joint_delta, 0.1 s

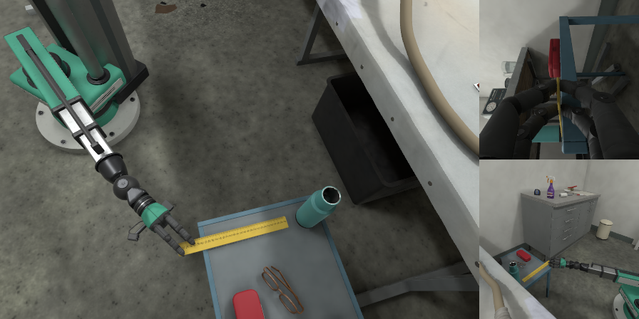R joints -70 93 93 90 -9 90, 325 868 427, 19 98 0, 0 0 -100, 0, tips 18 -6 145, 18 6 146, -18 6 146, -18 -6 146. Torso joints 97. Camera 368 1009 1200, -40 -17 -90, -50 86 6

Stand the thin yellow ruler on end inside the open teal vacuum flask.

R500500500490500510500t500531479i500456464m500456463r500544464 T504
